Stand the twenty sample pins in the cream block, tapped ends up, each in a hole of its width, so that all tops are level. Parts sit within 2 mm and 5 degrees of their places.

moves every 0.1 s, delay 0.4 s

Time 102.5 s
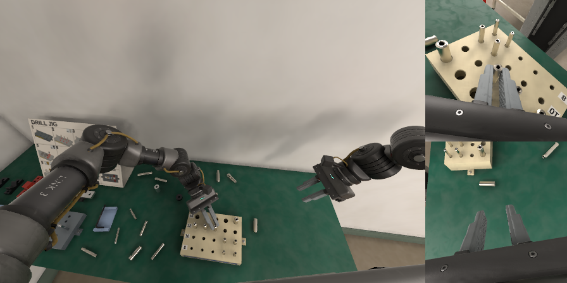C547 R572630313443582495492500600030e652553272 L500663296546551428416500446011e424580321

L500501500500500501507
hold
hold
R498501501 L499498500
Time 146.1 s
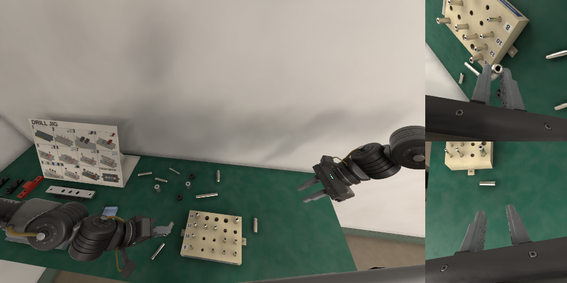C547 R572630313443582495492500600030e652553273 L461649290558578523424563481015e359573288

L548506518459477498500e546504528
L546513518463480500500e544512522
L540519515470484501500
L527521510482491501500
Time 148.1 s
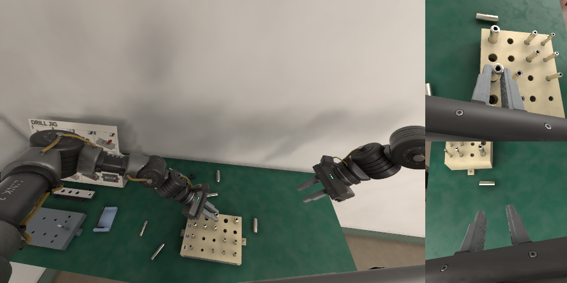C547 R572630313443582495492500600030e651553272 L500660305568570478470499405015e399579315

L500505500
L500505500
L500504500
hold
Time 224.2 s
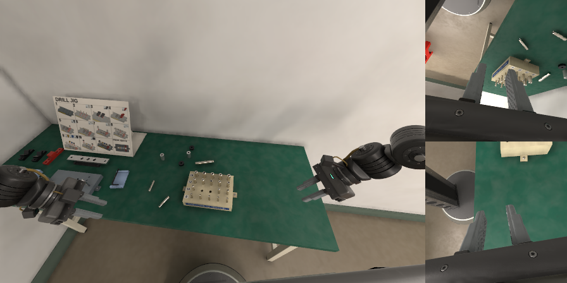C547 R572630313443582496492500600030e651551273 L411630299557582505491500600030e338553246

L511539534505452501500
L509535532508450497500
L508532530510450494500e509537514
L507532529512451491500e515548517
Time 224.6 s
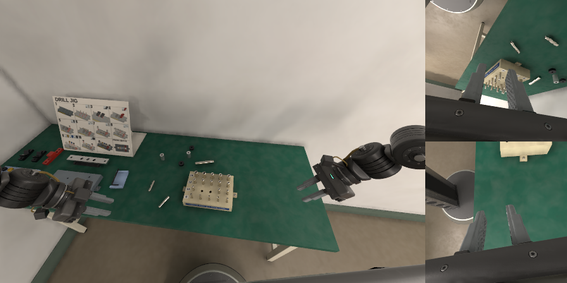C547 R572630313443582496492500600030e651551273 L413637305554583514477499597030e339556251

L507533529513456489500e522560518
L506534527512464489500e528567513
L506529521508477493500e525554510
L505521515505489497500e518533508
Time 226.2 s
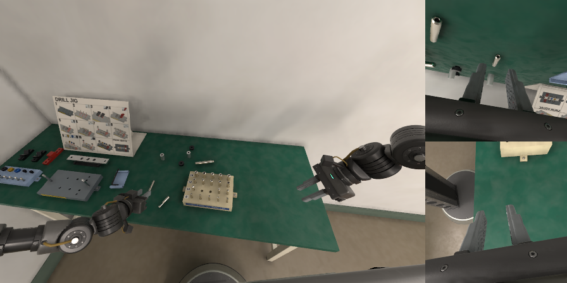C547 R572630313443582496492500600030e651551273 L422672336513566574401500517023e356595267

L500502501500500500478
L500501500
hold
hold
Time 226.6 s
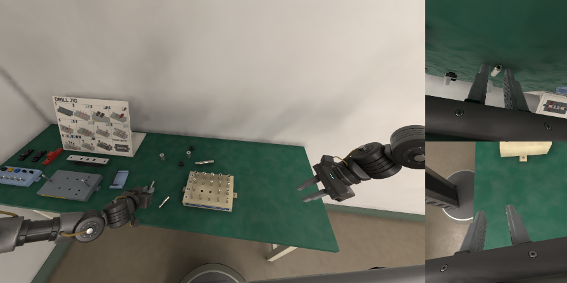C547 R572630313443582495492500600030e651551273 L423678342512566575401500516022e360598272

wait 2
L504487501
L510473501498500498500
L521461501492498492500
L530457499486497486500e495464524
L536460498481495483500
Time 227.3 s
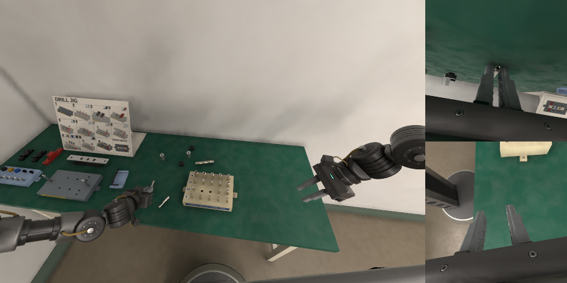C547 R572630313443582495492500600030e651551273 L423678343512566575401500516009e361598272

L536468497478493482500
L536475496475491482500
L542476495470489481500
L552477493462485479500
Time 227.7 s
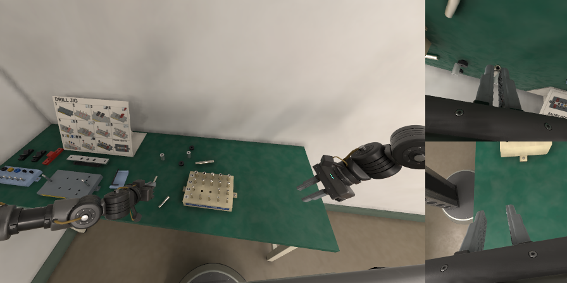C547 R572630313443582495492500600030e651551273 L431665343517570569402511513009e358590276

L560480492455482480500
L564484491451481483500
L564490491450481487500
L565495491448481491500
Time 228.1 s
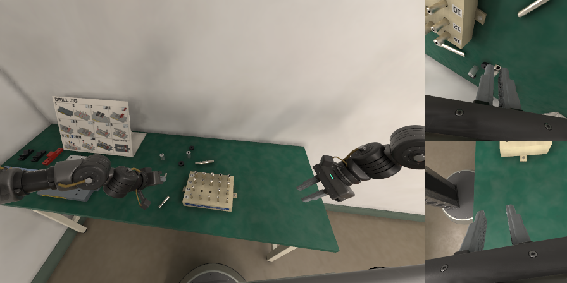C547 R572630313443582495492500600030e651551273 L443655341529581551406534499009e364579291

L560503491452483496500
L554513493459486500500
L542520494470491501500
L527522497485495501500
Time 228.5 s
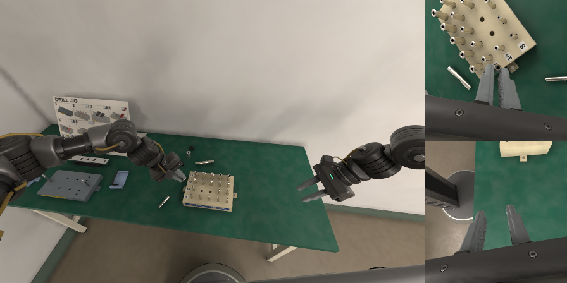C547 R572630313443582495492500600030e651551273 L466648338544589508422543454009e384575309

L511517499
L502509500
hold
hold
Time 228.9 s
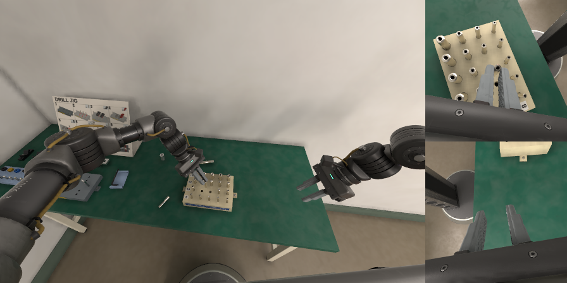C547 R572630313443582495492500600030e651551273 L489650335552578465438506422009e413580319

hold
hold
hold
L499501499
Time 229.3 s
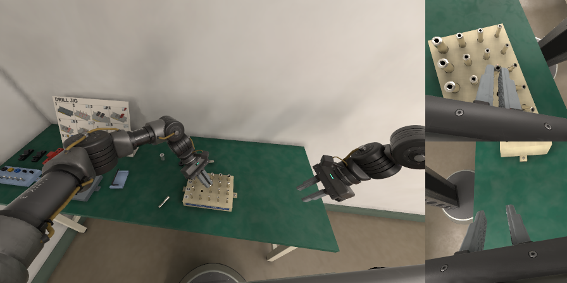C547 R572630313443582495492500600030e652551273 L494656335552576461440500420009e418582320

L499503499499500500500
L500505499
L501505499
L500506499
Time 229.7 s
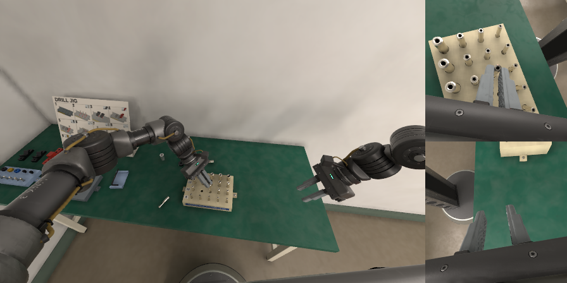C547 R571630313443582495492500600030e651551273 L494656335552576461440500420009e417582319

L499506500
L499506500
L500505500
L500505500
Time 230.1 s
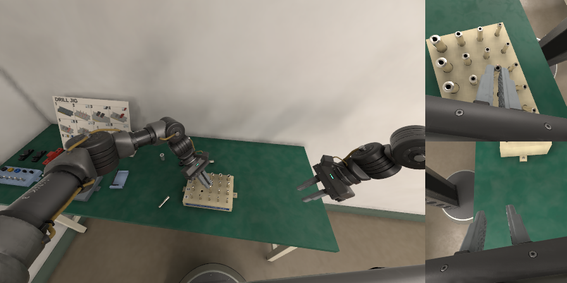C547 R572630313443582495492500600030e651551273 L494658335552575460440499420009e419583319

L500505500
L500505500
L500505500
L500505500
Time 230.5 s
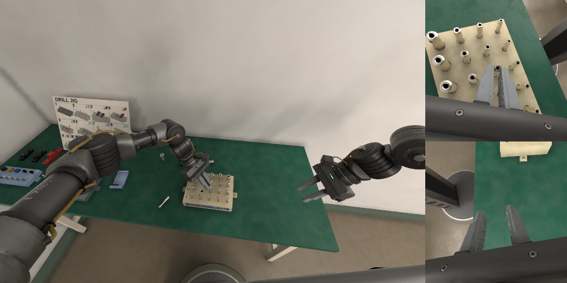C547 R572630313443582495492500600030e651551273 L494660335552575460440499420009e420584319

L500506500
L500505500
hold
hold
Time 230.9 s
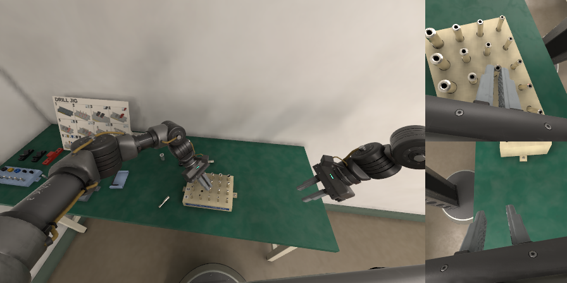C547 R572630313443582495492500600030e651551273 L494662335552575460440499420009e420585319

L500501500500500500510
L500501500500500500507
hold
hold
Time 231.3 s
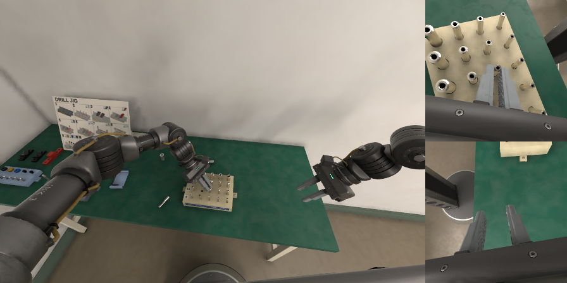C547 R572630313443582495492500600030e651551273 L494664335552575460440499420009e421586319

L499498500
L496489502
L493480504501501499500
L488473502505503498500
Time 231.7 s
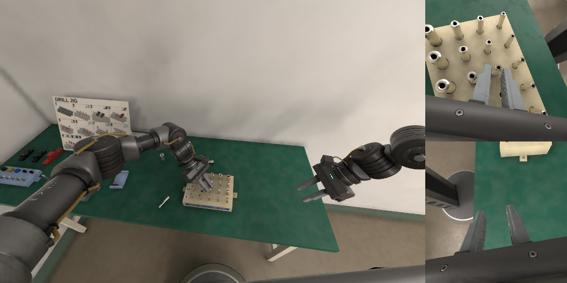C547 R572630313443582495492500600030e651551273 L494664335552575460440499420016e421586319

L482472498512505496500
L473478493524511493500
L465484489536517490514
L461492487544522491500
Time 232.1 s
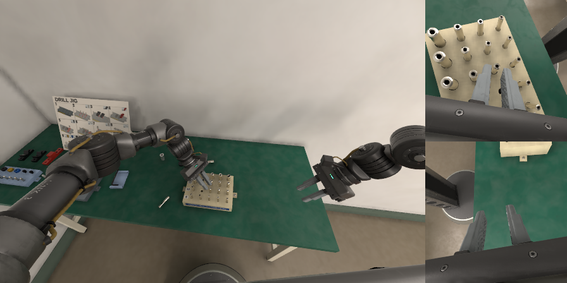C547 R572630313443582495492500600030e651551273 L492659336552575460439500421016e419584319

L460498485547523494500
L460504484547524498500e438501459
L460508484546524502500
L460511484545523506500
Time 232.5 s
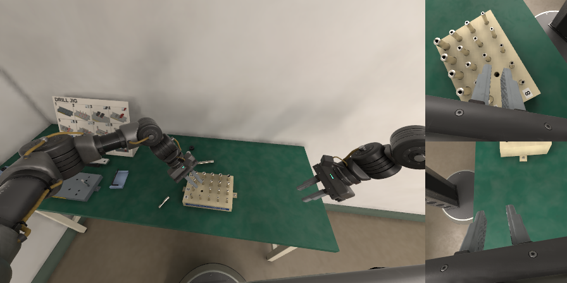C547 R572630313443582495492500600030e651551273 L481651333555581480428533439016e397581314

L459513484543521509500
L460514484540519512500
L461516484536516513500
L462517484533515514500
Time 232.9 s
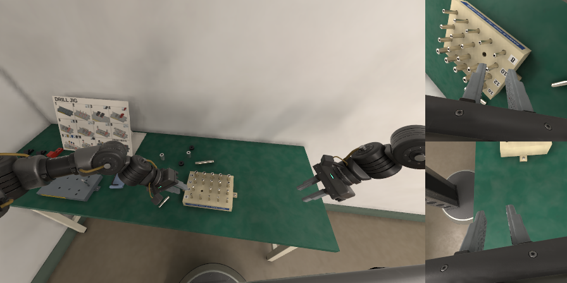C547 R572630313443582495492500600030e651551273 L465652327555582516417556496030e372581298

L460519483530513515500
L459520483527511515500
L464519484519507511500e489504458
L473515489510503506500
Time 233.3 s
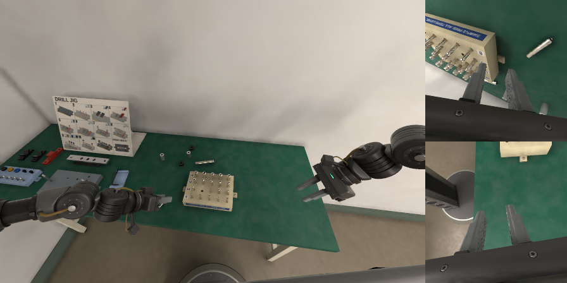C547 R572630313443582495492500600030e651551273 L450658321550574545415532541030e357588275

L486509495
L496504498501500500500
hold
hold
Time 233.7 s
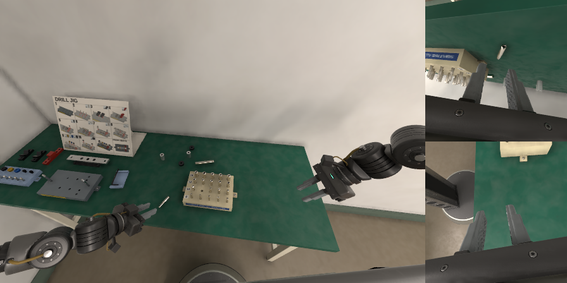C547 R572630313443582496492500600030e651551273 L435665314544567560418501558030e349592253

L500500500
L504505505500500500492
L511515514500499499500
L517522520
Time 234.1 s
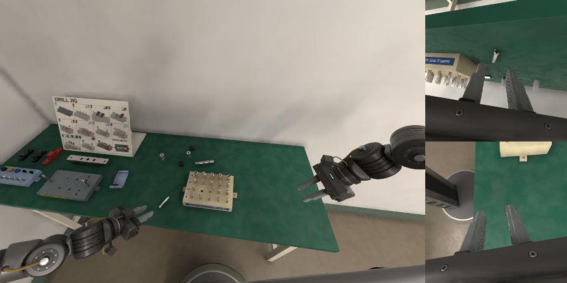C547 R572630313443582495492500600030e651551273 L432667313543566561418500558030e348592250

L517524521500499500500
L513519518
L509512512
L505507506
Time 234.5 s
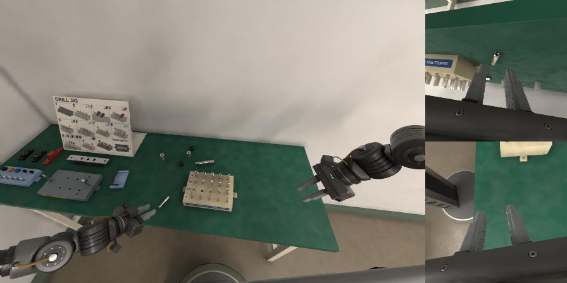C547 R572630313443582496492500600030e651551273 L435671317544565562418501557022e350594252

L502503502
L500502501500500500478
hold
hold
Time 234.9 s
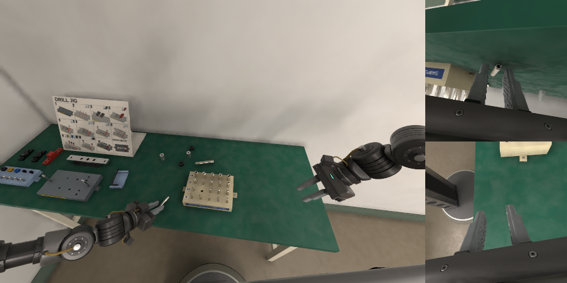C547 R572630313443582495492500600030e651551273 L440677323543565562418500557022e356602258

hold
hold
hold
hold
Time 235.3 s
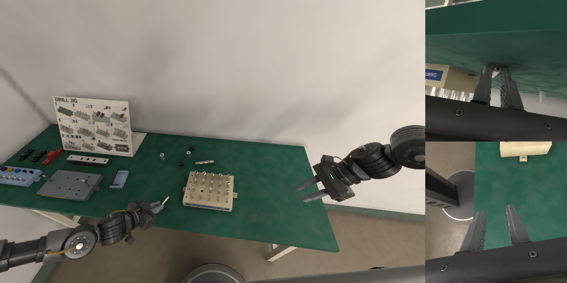C547 R572630313443582495492500600030e651551273 L440678323543565562418500557009e357603258

hold
L502486501
L505471502499499499500
L510452505493495494500
L516445505486491487500e491469523
L521445507480486481500e495466533
L523453507475482478500
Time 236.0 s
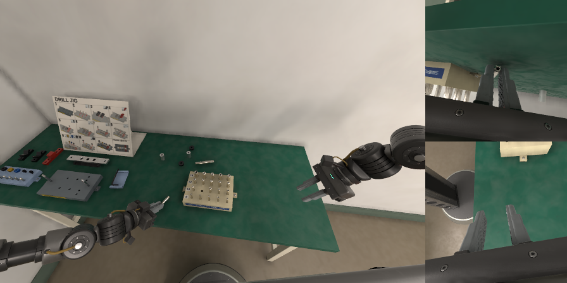C547 R572630313443582495492500600030e651551273 L441677323543566562418500557009e357602258

L525462507470479477500
L526468507467477477500
L527473508465476478500
L528478508463474479500
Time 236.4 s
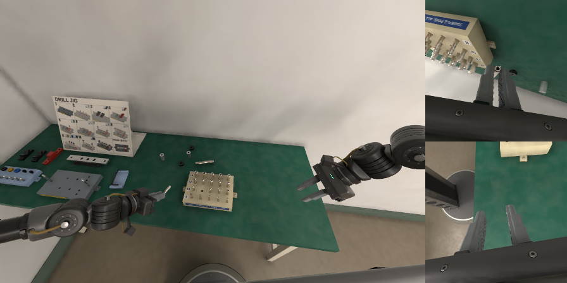C547 R572630313443582495492500600030e651551273 L446657325547568557413521545009e354592266

L529482508461472480500
L529488507460472482500
L529492507459472485500e525491531
L529497507458471487500e527495529
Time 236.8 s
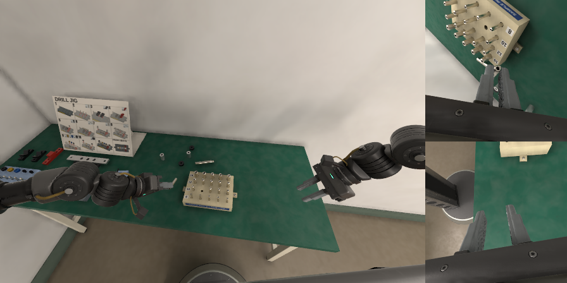C547 R572630313443582495492500600030e651551273 L457642328555573540421561495009e358582281

L529502508458470489500e529501526
L529510508457470491500
L528519508461473494500
L525530507468479497500
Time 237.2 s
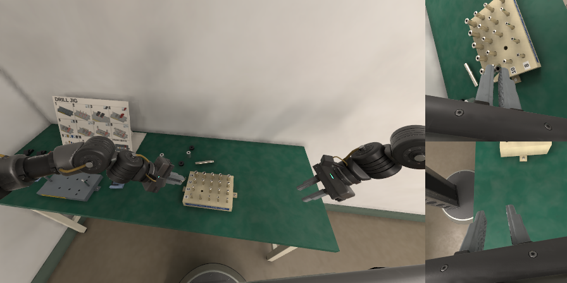C547 R572630313443582495492500600030e651551273 L469638331561577521450557435009e367578295

L518535505479486499500
L511532503489493499500
L504522501
hold
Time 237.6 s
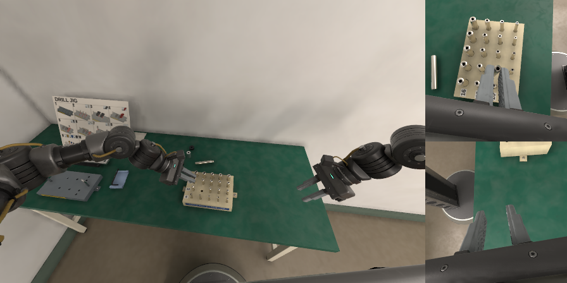C547 R572630313443582495492500600030e651551273 L479642334565576504483519403009e379580304

hold
L500500500
L500500500
hold
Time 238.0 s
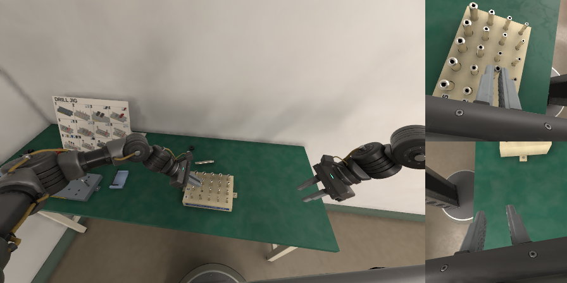C547 R572630313443582495492500600030e651550273 L484654336566575497496499400009e387588306

L500502499
L500504499500499501500
L501506499
L501505500500500500500
L500506500
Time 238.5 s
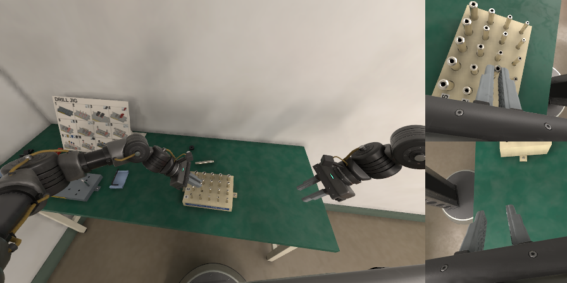C547 R572630313443582495492500600030e651551273 L484654336566575497496500400009e387589306

L499505500
L499506499
L500505500
L500506500
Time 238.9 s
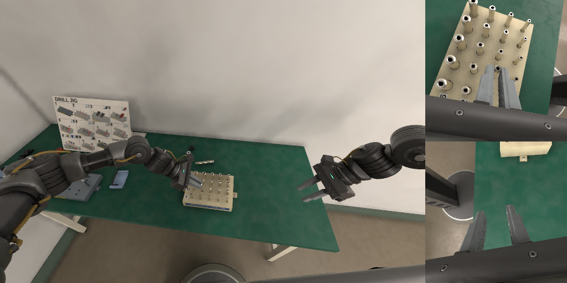C547 R572630313443582495492500600030e651551273 L484656335565576497496500400009e388590306

L500505500
L500506500
L500506500
L500506500
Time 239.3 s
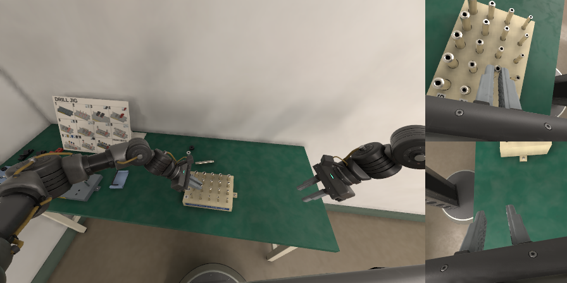C547 R572630313443582495492500600030e651551273 L484658335565576497496500400009e388591305

L500506500
L500505500
L500505500
L500503500
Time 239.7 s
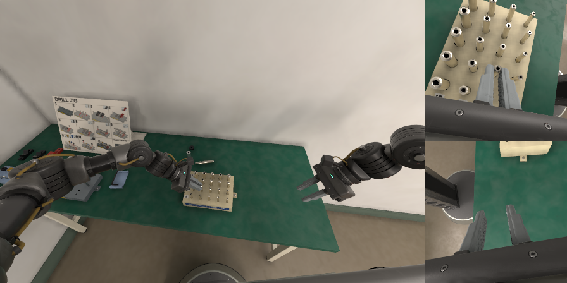C547 R572630313443582495492500600030e651551273 L484661335565576497496500400009e389592305

hold
hold
L500501500500500500510
L500501500500500500507
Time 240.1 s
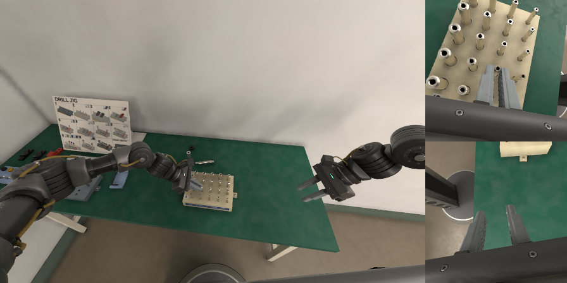C547 R572630313443582495492500600030e651551273 L484663335565576497496500400009e389593304

hold
hold
L498495500
L495485500
L489477499
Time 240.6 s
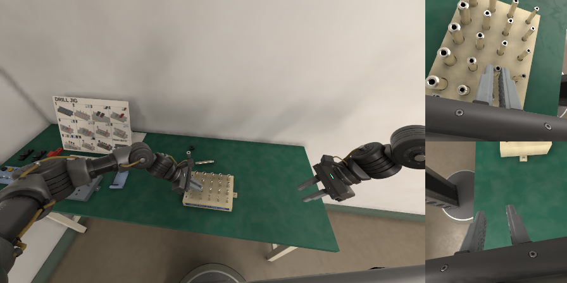C547 R572630313443582495492500600030e651551273 L484664335566575497496500400017e389594304

L483474495500502501500e482478500
L473475488500506502500e477475497
L460473480501511503500
L450474473501515504514
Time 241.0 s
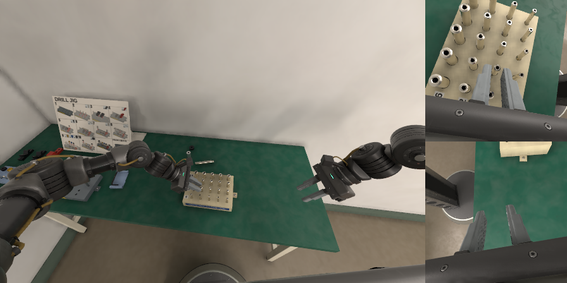C547 R572630313443582495492500600030e651551273 L483660335566575497496500400016e388593304

L445475470501518504500
L443479469501519504500
L443482469501519503500
L442483468500519503500
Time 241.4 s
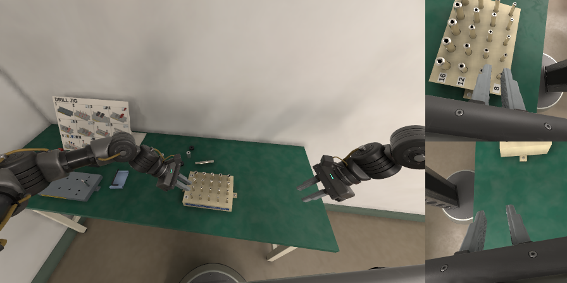C547 R571630313443582495492500600030e651551273 L473652331563577493489500401016e379584303

L443484468500518502500
L442484468500517502500e474474476
L442484468499516501500
L444484469499515501500e478474474
